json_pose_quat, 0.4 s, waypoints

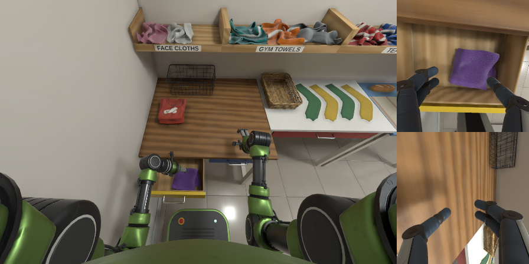R 560 -247 872, 78 9 -62, 62 -1 78, 43, tips 0 -31 146, 12 30 147, -12 30 147. L 377 129 791, 15 -5 -99, -3 -100 4, 89, tips 0 54 146, 12 -53 147, -12 -52 147. Base. Head 0 57. Camera 102 0 1639, 54 0 -84, 0 -100 0
{"right": {"position": [0.560, -0.247, 0.872], "rotation": [0.277, 0.627, 0.646, 0.335], "gripper": 0.043, "thumb": [0.000, -0.031, 0.146], "index": [0.012, 0.030, 0.147], "middle": [-0.012, 0.030, 0.147]}, "left": {"position": [0.377, 0.129, 0.791], "rotation": [0.022, 0.997, -0.011, 0.077], "gripper": 0.089, "thumb": [0.000, 0.054, 0.146], "index": [0.012, -0.053, 0.147], "middle": [-0.012, -0.052, 0.147]}, "base": [0.000, 0.000, 0.000], "head": [0.000, 0.999]}

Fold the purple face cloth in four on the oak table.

{"right": {"gripper": 0.044, "middle": [-0.012, 0.030, 0.146]}, "left": {"position": [0.371, 0.097, 0.723], "rotation": [-0.001, 0.998, -0.011, 0.056], "gripper": 0.090, "middle": [-0.012, -0.053, 0.147]}, "head": [0.000, 0.998]}
